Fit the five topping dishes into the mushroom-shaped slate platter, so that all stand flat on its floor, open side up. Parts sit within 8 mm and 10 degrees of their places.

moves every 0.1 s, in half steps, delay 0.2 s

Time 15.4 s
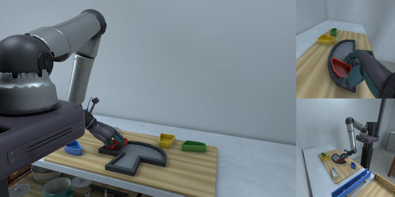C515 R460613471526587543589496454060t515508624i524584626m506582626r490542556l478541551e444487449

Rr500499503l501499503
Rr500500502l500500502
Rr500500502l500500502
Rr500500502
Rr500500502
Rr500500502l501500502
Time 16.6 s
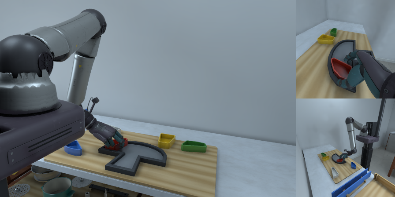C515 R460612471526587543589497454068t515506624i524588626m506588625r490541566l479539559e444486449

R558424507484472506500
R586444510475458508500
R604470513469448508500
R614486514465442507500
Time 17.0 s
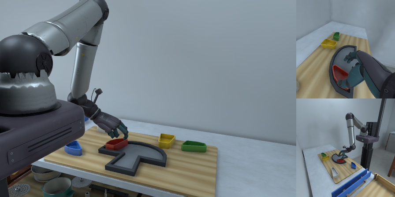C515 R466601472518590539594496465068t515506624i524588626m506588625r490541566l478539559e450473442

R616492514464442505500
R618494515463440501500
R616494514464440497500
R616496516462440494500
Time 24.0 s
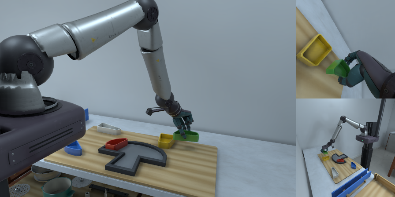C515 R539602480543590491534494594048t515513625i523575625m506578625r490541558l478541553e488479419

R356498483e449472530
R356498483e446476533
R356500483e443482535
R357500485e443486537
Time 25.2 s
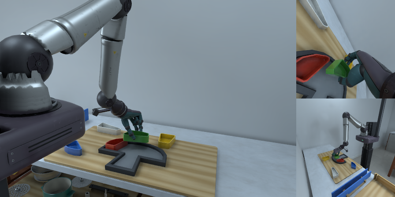C515 R484603475544590491533494594048t515513625i524575625m506578625r490542556l478542551e467472432

hold
R501500498
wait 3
Rt499512498r500501499
hold
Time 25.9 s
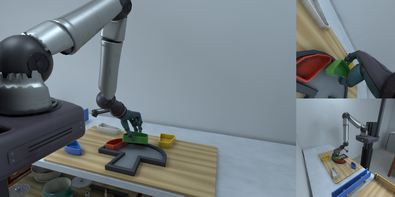C515 R484604475543590491533494594048t515513625i524575625m506578625r490542556l478542551e468473433

hold
R501498498
hold
hold
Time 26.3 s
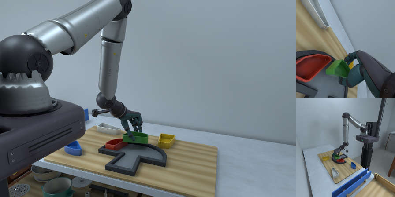C515 R484604475543590491533494594048t514513624i524575625m506578625r490543556l478542551e468473433

R501500498500496500500
R498504499500494500500
R498510499500494500500
R498516499
R498518499
R498520501
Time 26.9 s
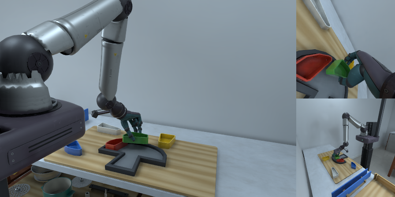C515 R484605475544590492530494595048t514513624i524575625m506578625r490543556l478542551e468473433

R498520501
R498522499
R499522498t501512499m500494498
R501524498
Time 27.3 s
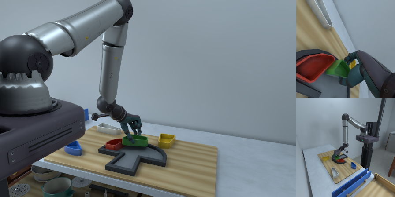C515 R483608476544590492530494595048t514513624i524575625m506578625r490543556l478542551e469476434

R500520500
R501516502
hold
R500506500
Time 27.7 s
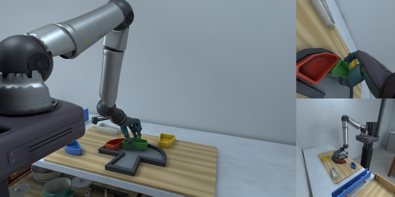C515 R483612476544590492530494595048t515513624i524575625m506577625r490543556l478542551e469480436

hold
hold
hold
Rt500510499i499495499m500496499
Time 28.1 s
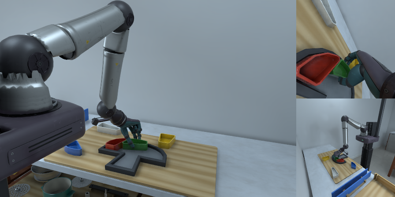C515 R483613476544590492530494595048t515513624i524575625m506577625r490543556l478542551e469482437

Rt500503500i500498500m500499500
Rt500499500i500501500m500501500
Rt500497500i500503500m500503500
Rt500495500i500505500m500505500
Rt500492500i500511500m500508500r500498504l500499504
Rt500496500i500509500r500499503l500499503
Rt500499500r500498507l501498506
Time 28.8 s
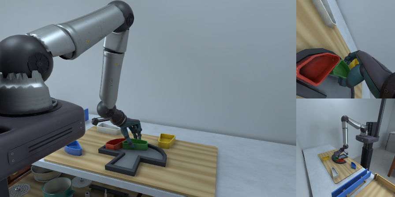C515 R483613476544590492530494595060t515507624i524581626m506583625r490542556l478541551e469482437

Rr500499504l500500503
Rl500500503
Rt500501500r500500502l500500502
hold
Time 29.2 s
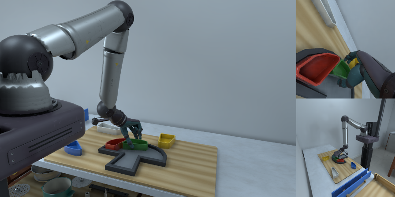C515 R483613476544590492530494595065t515506624i524587626m506587625r490540563l478540558e469482437

Rr500500502
Rr500500502l501500501
hold
R501496498r500500502
R501476498l500499501e501480490
R498452499499500502500e497456479
R493428513501502511500
R486418529502504523500
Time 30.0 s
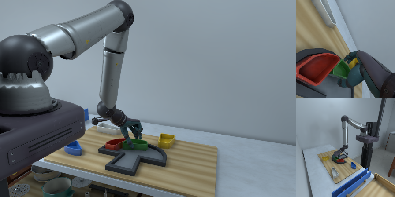C515 R483613476544590492530494595065t515507624i524587626m506587625r490540566l479539559e469481436

R476432552504510540500
R470456567505512553500
R466478576507516560500
R464490582508516562500
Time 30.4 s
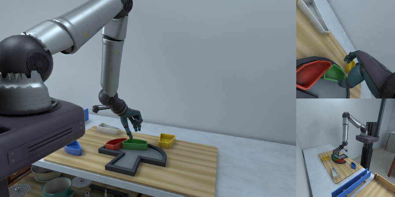C515 R481602480534594492533496594065t515507624i524587625m506587625r490540566l479539560e468470431

R464494582510518563500
R462496581512518563500
R463496579514520564500
R463498579517522562500
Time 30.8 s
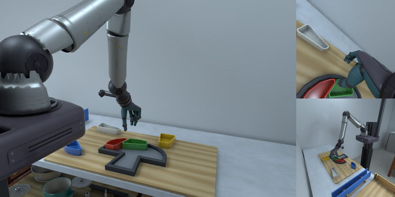C515 R475600493502600494541505591065t515507624i524587625m506587625r490540566l479539560e470469428

R465500578517524560500
R464500575517524560500
R464502575518526558500
R462504573518526558500
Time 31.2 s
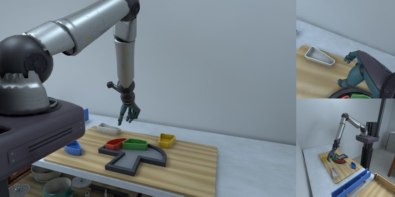C515 R467600506468595504548513587065t515507624i524587625m506587625r490540566l479539560e475475429

R466512566517524552500
R473520555517522544500
R482524537513516530500
R492524521
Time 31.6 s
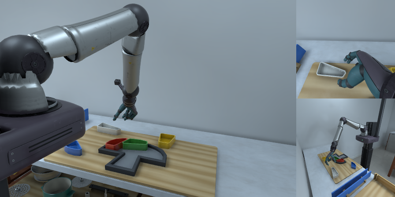C515 R460600518442580518554521581065t515507624i524587625m506587625r490540566l479539560e483487428

R496518509504504507500
R498512501
hold
R501502498
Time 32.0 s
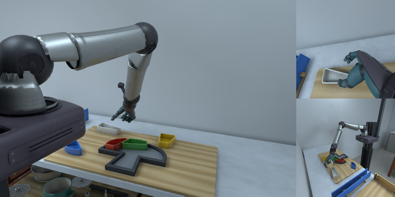C515 R458604524434570526557524579065t515507624i524587625m506587625r490540566l479539560e490499426

hold
hold
R489504503496498493500t500512500i500488500m500488500
R477510510490496485500
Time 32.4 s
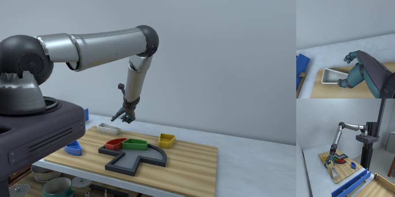C515 R458605524433570526557524579065t515507624i524587625m506587625r490540566l479539560e490501426

R467514516485494479500t500512500i500489500m500488500
R462514519483492477500t500510500i500487500m500488500
R464514519483492477500t500509500i500487500m500489500
R466514518484494475500t500509500i500494500m500493500e334462582
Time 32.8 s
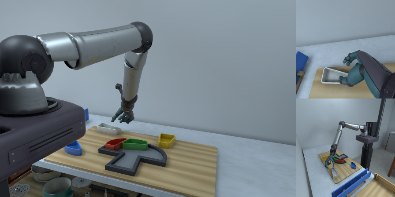C515 R455607525438576521557525579041t515519624i524575626m506574625r490540566l479539560e478495436

R469518517484494475500t500503500i499495500m500495500
R473520518486494476500t500504500
R482526512490494483500t500501500m500499500
R490534506t501507499i500496499m500497499r500500499l500500499
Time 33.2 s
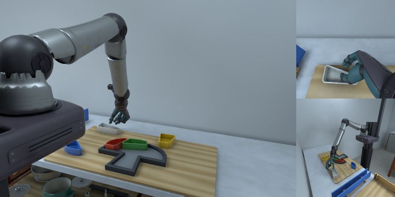C515 R450610528446584512557525579023t515527624i524565626m506565625r490540566l479539560e460490445

R498532499497498495500t500503500i500500499m500499500r499500500l500501500
R501528496i500501500
Rl500500501
hold
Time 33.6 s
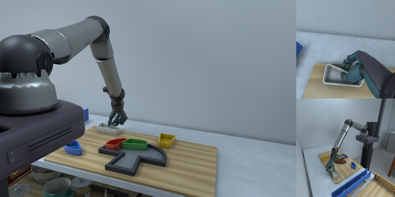C515 R448615529452588507556524579015t516532624i523561625m506562625r490540566l478539559e447493450

hold
hold
Rt500506500i500494500m500495500
hold
Rt500506500i500494500m500495500
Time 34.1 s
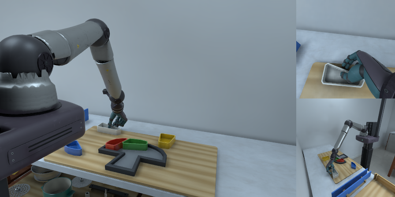C515 R448617529453588507556524579017t515531625i523563626m506562625r490540566l478539560e446495451

Rt500505500i500493500m500495500
R501498498t500505500i500494500m500495500
Rt500500499i500494499m500495500
Rt500504498i500498499m500499499l501500499
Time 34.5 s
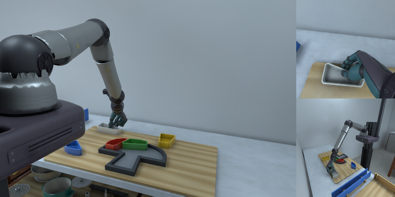C515 R448617529453588507556524579005t515537625i524556626m506557625r490540566l478539560e447495451

Rt501510497i499497498m499498498r500500498l501500498
R501496496t501513496i499497498m499498497r501500497l501500497
R501480496m500497498
R501460496500502500500t501510497i499495498m500496498r500500497l501500497
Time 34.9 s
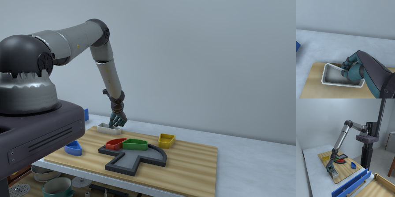C515 R448617529453588507556524579001t515538624i524553625m506555625r490540565l479539559e446495451

R502430494500504500500t501509497m500495498r500500497
R504412486500510500500l501501498
R512414470500528500500t502509497r500500497l500500498
R519432451500546500500
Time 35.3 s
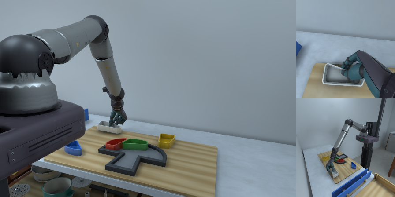C515 R448613529453588507557524578001t515539624i524553625m506556625r490540562l479539556e445491450

R525458438500560500500r500500497l500500498
R526478432500566500500
R527490430500568500500e484462483
R527496429500568500500t502510497i499496499r500501498l500501499e483472487
